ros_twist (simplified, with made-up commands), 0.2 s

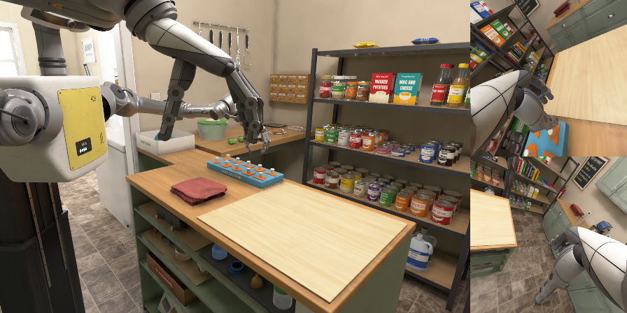R 532 -416 436, 0 0 -100, 100 0 0, 104, tips 9 -10 133, 25 112 135, 7 113 135, -11 113 131. L 650 363 199, 7 0 -100, -98 21 -7, 38, tips 14 -24 134, 26 -78 135, 6 -78 135, -11 -44 71. Base. Camera 578 -809 515, -2 96 -28, 100 2 0

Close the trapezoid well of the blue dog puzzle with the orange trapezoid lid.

finished: true
